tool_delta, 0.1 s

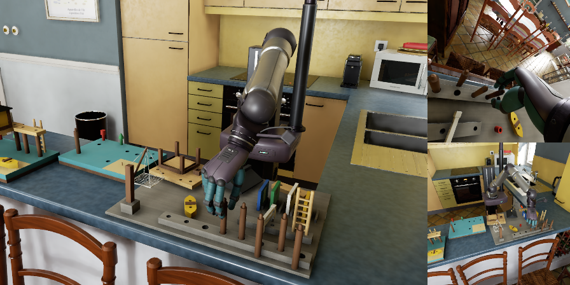R 39 408 652, 0 100 0, -69 0 -72, 25, tips 15 27 124, 24 67 125, 7 66 125, -10 40 66, -21 40 59. Base. Camera 496, 1 36 93, 100 -3 0

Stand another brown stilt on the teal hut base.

R501501521500500500492t500504500i500495500m500495500r500500500l500500500 B500500500
